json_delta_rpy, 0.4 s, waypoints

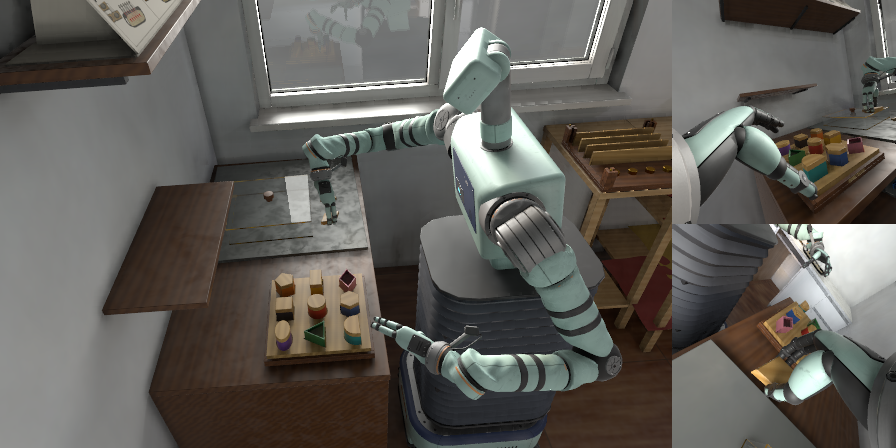R 436 -217 128, 0 -1 -100, -10 100 -1, 33, tips 12 16 104, 21 62 105, 5 62 105. L 309 248 163, 27 -74 -62, -84 14 -53, 81, tips 13 10 103, 18 -89 104, 3 -90 105. Base. Camera 424 899 1005, 0 -78 -63, -100 5 -6

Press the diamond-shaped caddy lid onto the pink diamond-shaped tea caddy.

{"right": {"position": {"x": -18.2, "y": 105.7, "z": -4.1}, "rotation": {"roll": 0.7, "pitch": -0.1, "yaw": 28.4}, "grip": 0.22, "thumb": {"thumb_x": 4.7, "thumb_y": 31.0, "thumb_z": -11.0}, "index": {"index_x": -1.9, "index_y": -15.9, "index_z": -4.0}, "middle": {"middle_x": -0.5, "middle_y": -15.8, "middle_z": -5.9}}, "left": {"position": {"x": 0.1, "y": 0.5, "z": -0.1}}}
